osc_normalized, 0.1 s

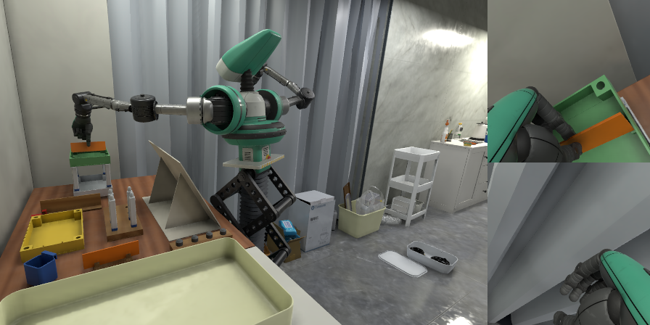R 290 -465 462, 1 0 -100, 91 -40 1, 20, tips 15 29 124, 21 65 126, 4 64 125, -12 65 121, -27 67 109. L 669 386 221, -19 12 -97, -90 37 22, 0, tips 16 -37 124, 17 -50 125, 6 -45 63, -10 -43 56, -22 -42 51. Base. Camera -577 1099 479, 47 -85 -25, -87 -50 4

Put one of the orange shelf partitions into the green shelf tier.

[0.000, 0.000, 0.000, 0.000, 0.000, 0.000, 0.57, 0.000, 0.000, 0.000, 0.000, 0.000, 0.000, 0.000, 0.000, 0.000, 0.000, 0.000, 0.000, 0.000, 0.000, 0.000, -0.012, 0.004, -0.002, -0.031, -0.047, 0.000, 0.99, 0.000, 0.000, 0.000, 0.000, 0.000, 0.000, 0.000, 0.000, 0.000, 0.000, 0.000, 0.000, 0.000, 0.000, 0.000, 0.000, 0.000, 0.000]
